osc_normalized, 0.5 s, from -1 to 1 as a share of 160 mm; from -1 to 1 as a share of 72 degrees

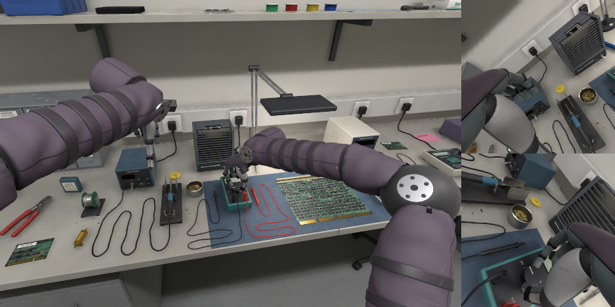R 690 -151 55, 1 0 -100, 78 62 1, 14, tips 18 21 139, 15 62 140, 7 38 66, -9 36 58, -23 36 52. L 641 95 262, 0 0 -100, -100 0 0, 114, tips 15 24 137, 21 -109 141, 4 -109 140, -13 -110 136, -28 -111 118. Camera 61 -17 620, 82 -15 -55, -18 -98 0

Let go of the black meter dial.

[0.004, 0.002, -0.001, 0.000, 0.002, -0.385, 1.00, 0.000, 0.000, 0.000, 0.000, 0.000, 0.000, 0.000, 0.000, 0.000, 0.000, 0.000, 0.000, 0.000, 0.000, 0.000, -0.001, 0.002, 0.000, 0.000, 0.000, 0.000, -1.00, 0.000, 0.000, 0.000, 0.000, 0.000, 0.000, 0.000, 0.000, 0.000, 0.000, 0.000, 0.000, 0.000, 0.000, 0.000]
